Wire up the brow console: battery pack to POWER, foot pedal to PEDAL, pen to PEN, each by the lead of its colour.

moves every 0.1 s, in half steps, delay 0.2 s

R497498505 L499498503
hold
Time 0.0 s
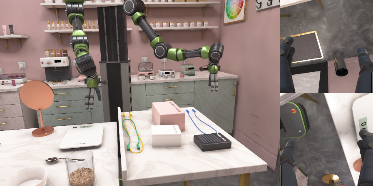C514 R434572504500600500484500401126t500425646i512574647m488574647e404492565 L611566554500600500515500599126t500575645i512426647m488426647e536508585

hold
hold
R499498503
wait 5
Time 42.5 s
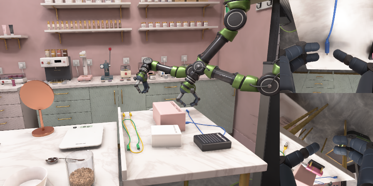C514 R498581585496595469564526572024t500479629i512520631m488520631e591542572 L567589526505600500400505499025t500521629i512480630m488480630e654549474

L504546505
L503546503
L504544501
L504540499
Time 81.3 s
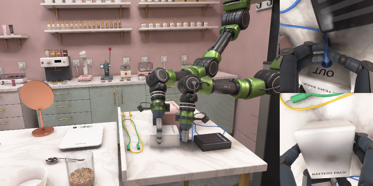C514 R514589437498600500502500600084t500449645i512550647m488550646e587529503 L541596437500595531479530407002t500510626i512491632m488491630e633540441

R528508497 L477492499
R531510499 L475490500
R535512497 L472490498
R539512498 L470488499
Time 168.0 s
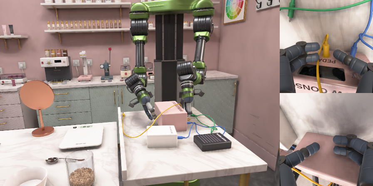C514 R513588477542587474490533594024t500479629i512520631m488520631e496559594 L554587486500599517501517401025t500521629i512480630m488480630e590551570

hold
R488488516502500506500 L503490501
R470476533502498514500 L505482503
R447466559505500522500 L507470502
R427462580509502529500 L509462501
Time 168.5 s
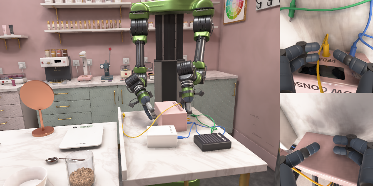C514 R512587479540588475489532594024t500479629i512520631m488520631e496559595 L555586486500599517501517401024t500521629i512480630m488480630e590551570

R410474598512506532500 L509452501
R397488611515510535500 L507444502
R389504619517512534500 L503442503
R386514624519514534500 L499442503
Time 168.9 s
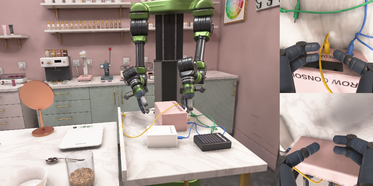C514 R501582490528594478487527595024t500479629i512520631m488520631e496560603 L556580486500599517501517401024t500521629i512480630m488480630e590550568

R392520621520514529500 L495446504
R401520609519514527500 L492452502
R419518589517512522500 L494462502
R440514568514510517500 L496472501
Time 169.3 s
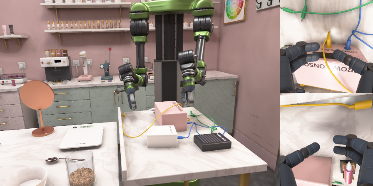C514 R483585509510598486490515598024t500479629i512520631m488520631e498561614 L555571486500599517501517401024t500521629i512480630m488480630e588549566

R463508543 L498482501
hold
R493500511
hold
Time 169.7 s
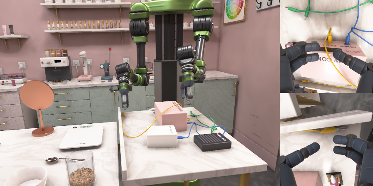C514 R473587519501600492494508599024t500479629i512520631m488520631e499561618 L555567486500599517501517401024t500521629i512480630m488480630e587548564

hold
hold
R503510489
R503520476502500499500
R503528470
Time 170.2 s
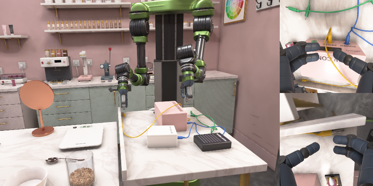C514 R472587520500600493494507600024t500479629i512520631m488520631e499561618 L554567486500599517501517401024t500521629i512480630m488480630e587548564

R503530470
R502530479
R498530488
R499530496
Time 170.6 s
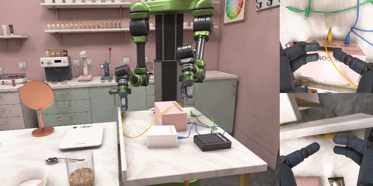C514 R473592515501600494494506600024t500479629i512520631m488520631e498561615 L554567486500599517501517401024t500521629i512480630m488480630e587548564

R502526499
R517520501
R534510500
R548504499
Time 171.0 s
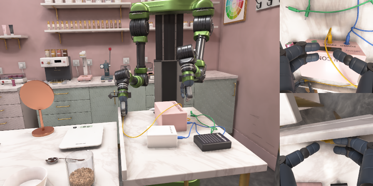C514 R473597514501600494494507600024t500479629i512520630m488520631e498561615 L554567486500599517501517401024t500521629i512480630m488480630e587548564

R556502499i500500501
R563502499
R563502499
R558502498m500501501
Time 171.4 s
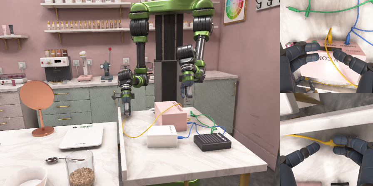C514 R480597514500600494494506600023t500479629i512519630m488519630e499561617 L554567486500599517501517401024t500521629i512480630m488480630e587548564

R552502500i500501502
R538502500m500502501
Ri500502502
hold
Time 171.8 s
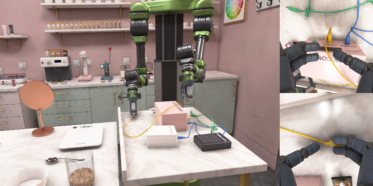C514 R488597513500600493494507600023t500479629i512519630m488519630e499561618 L554567486500599517501517401024t500521629i512480630m488480630e587548564

Rm500502501
hold
Ri500502502
L501498504500498500500
R501498504 L498496507500490506500
R501496504m500502501 L495496512500478515500
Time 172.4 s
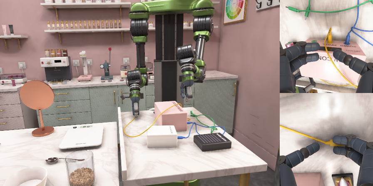C514 R489597513501600493494507600024t500479629i512520630m488520630e499561618 L554567486500599517501517401024t500521629i512480630m488480630e587548564

R501490504i500502502 L493494517500462525500
R501486502m500502501 L488492523500448534500
R501482502 L486490528502438539500
R501480502i500499499m500499500 L483490533503432543500
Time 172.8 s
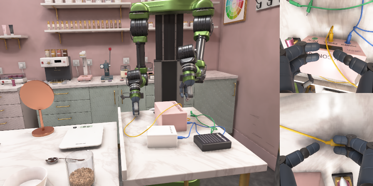C514 R490596513501600494494506600025t500479629i512521632m488521631e499561618 L553566488487598516516518403024t500521629i512480630m488480630e589549566

R501482502 L481492533506428544500
R501484502 L481492533506428546500
R499486503i500499499m500499499 L479492534509426548500
R495488504499502503500 L477492534511426547500
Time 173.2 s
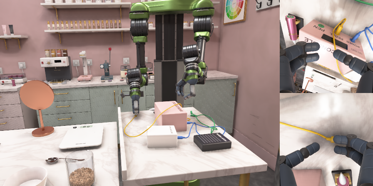C514 R490593513501600493494507600025t500479629i512520631m488521631e499561618 L549565493459591507546527416024t500521629i512480630m488480630e593553573

R491488505 L477494534513426546500
R489488506499502503500 L476494535515428546500
R485488507499502503500 L476496535516428545500
R482488508497504503500 L474496536518428545500
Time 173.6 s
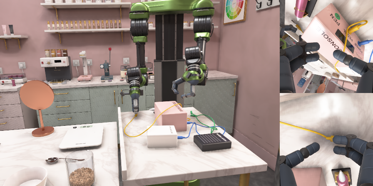C514 R489592514500600493495507600024t500479629i512520631m488520630e499561618 L545564497440580494564544437024t500521629i512480630m488480630e597557581

R480488509 L474498536518428545500
R476488510497504503500 L473498534520428544500
R474488510497504503500 L471500534522428543500
R470490512495506504500 L470500533524428543500
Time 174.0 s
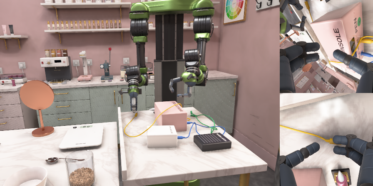C514 R485590515498600491497508600024t500479629i512520631m488520630e499561618 L540563503428563471569567474024t500521629i512480630m488480630e600559591

R468490512495506504500 L469502533526428542500
R466488513495506506500 L466504532528428541500
R464486513495506506500 L464508531530428543500
R462488514495508506500 L461510529532428540500
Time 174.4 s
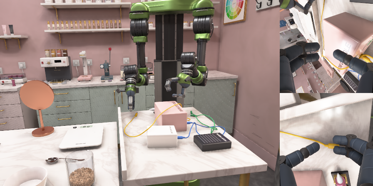C514 R481588516496599489499510599024t500479629i512520631m488520630e499561620 L536563507429553453558582505024t500521629i512480630m488480630e603561599

R459488515495508506500 L459512530534430540500
R459488515495508506500 L457514529536430539500
R457488516497510505500 L456516527537430538500
R459490515497510505500 L455518525539430538500
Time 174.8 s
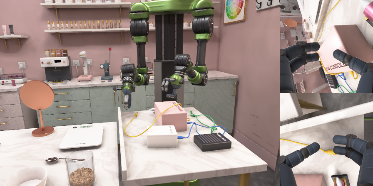C514 R475587518493599487503513599024t500479629i512520631m488520630e500561622 L529565511440548435530588537024t500521629i512480630m488480630e604561602

R457490516497510505500 L452520522541432535500
R459490515497510505500 L452522520543432535500
R457490516497510505500 L449524518544432532500
R459490515497508505500 L449526516545432530500
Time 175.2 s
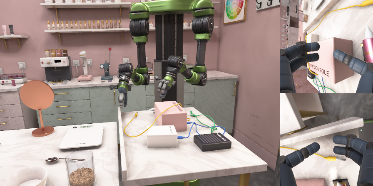C514 R468585520490599486508515599024t500479629i512520631m488520630e501561623 L522568514457552426494580560024t500521629i512480630m488480630e601561600

R459490515497508505500 L448526514547432529500
R462492514497508505500 L447528513549432528500
R464492513497508505500 L447530511550432526500
R466492513497508503500 L446530509550432524500
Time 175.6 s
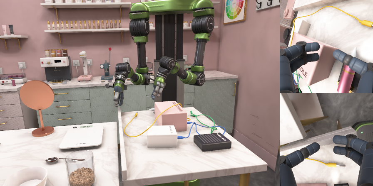C514 R461584522487598485512516598024t500479629i512520631m488520630e501561623 L514572516475565428458560568024t500521629i512480630m488480630e594559596

R468492512497506503500 L447530506551432522500
R472494511499506503500 L447530504552434519500
R474494510499506504500 L449530504552434517500
R478494509 L448530502554434517500
